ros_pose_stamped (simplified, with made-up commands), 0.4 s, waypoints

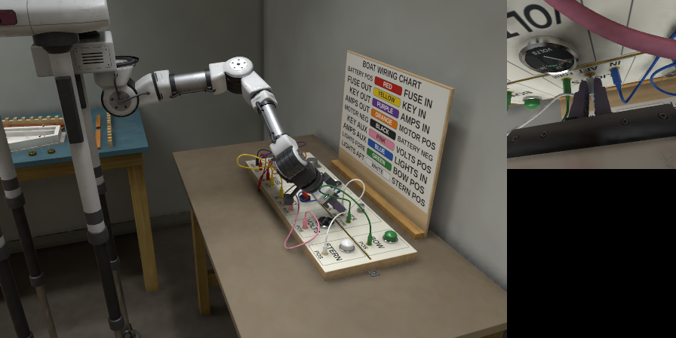R 789 -379 56, 68 0 -73, 1 100 0, 10. Base. Camera 234 -1336 700, 27 86 -43, 95 -30 -1
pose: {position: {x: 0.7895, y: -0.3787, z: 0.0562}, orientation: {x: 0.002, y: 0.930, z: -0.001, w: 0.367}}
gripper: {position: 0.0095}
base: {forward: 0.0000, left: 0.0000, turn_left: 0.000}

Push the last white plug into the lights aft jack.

pose: {position: {x: 0.7886, y: -0.3790, z: 0.0458}, orientation: {x: 0.002, y: 0.932, z: -0.002, w: 0.363}}
gripper: {position: 0.0000}
base: {forward: 0.0000, left: -0.0001, turn_left: 0.000}
